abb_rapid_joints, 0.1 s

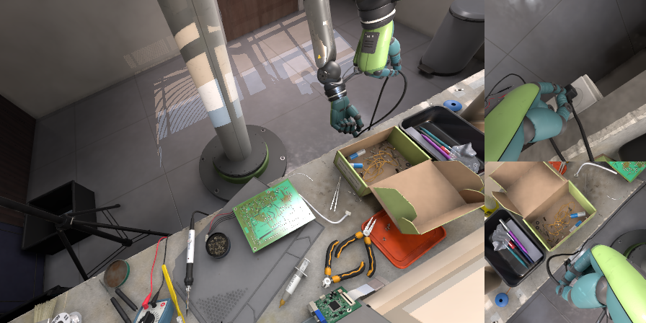R joints 68 -12 -113 59 59 -57 -172, 529 194 757, 34 65 -68, 7 -74 -67, 0, tips 16 43 124, 17 52 126, 7 45 63, -10 43 56, -22 42 51. L joints 19 15 -64 35 -107 -12 -25, 521 182 524, 94 -33 -10, 9 -3 100, 0, tips 33 -78 94, 29 -112 121, 5 -40 64, -10 -38 59, -22 -38 54. Camera 651 -344 1150, -48 25 -84, 68 71 -18
T_ROB_R: MoveAbsJ [67.8,-11.7,-113.3,59.2,59.0,-57.0,-172.3], vmax, fine, tool0;
T_ROB_R: g_MoveTo 0.0;
T_ROB_R: Set_thumb [15.6,42.6,124.4];
T_ROB_R: Set_index [17.0,51.5,125.6];
T_ROB_R: Set_middle [6.5,44.8,62.7];
T_ROB_R: Set_ring [-10.2,42.7,55.6];
T_ROB_R: Set_little [-22.1,42.2,51.0];
T_ROB_L: MoveAbsJ [19.1,15.5,-64.4,34.6,-107.3,-11.5,-24.7], vmax, fine, tool0;
T_ROB_L: g_MoveTo 0.0;
T_ROB_L: Set_thumb [33.2,-77.9,93.9];
T_ROB_L: Set_index [28.8,-112.4,120.9];
T_ROB_L: Set_middle [5.3,-40.5,64.4];
T_ROB_L: Set_ring [-9.9,-37.7,58.8];
T_ROB_L: Set_little [-22.1,-37.8,54.4];

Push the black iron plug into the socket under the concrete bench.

T_ROB_R: MoveAbsJ [67.8,-11.7,-113.3,59.2,59.0,-57.0,-172.4], vmax, fine, tool0;
T_ROB_R: Set_thumb [19.3,73.1,108.9];
T_ROB_R: Set_index [22.6,20.3,108.5];
T_ROB_R: Set_middle [6.5,44.8,62.6];
T_ROB_R: Set_ring [-10.7,42.0,56.0];
T_ROB_R: Set_little [-21.8,42.2,51.1];
T_ROB_L: MoveAbsJ [20.1,15.2,-66.0,33.9,-108.2,-12.9,-22.5], vmax, fine, tool0;
T_ROB_L: Set_thumb [33.1,-77.8,93.9];
T_ROB_L: Set_index [28.9,-108.7,122.7];
T_ROB_L: Set_middle [5.3,-40.5,64.3];
T_ROB_L: Set_ring [-9.9,-37.9,58.8];
T_ROB_L: Set_little [-21.8,-37.1,54.7];
